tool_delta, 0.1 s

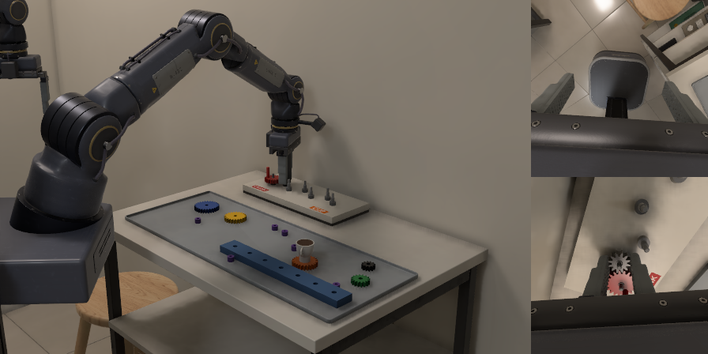R 44 569 1667, 0 100 0, -33 0 -94, 26. L -572 373 1602, 0 100 0, 100 0 3, 110. Base. Camera 615, 0 32 95, 100 1 0

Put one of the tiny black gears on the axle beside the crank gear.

R500499501500500500510 L500500500500500500500 B500500500
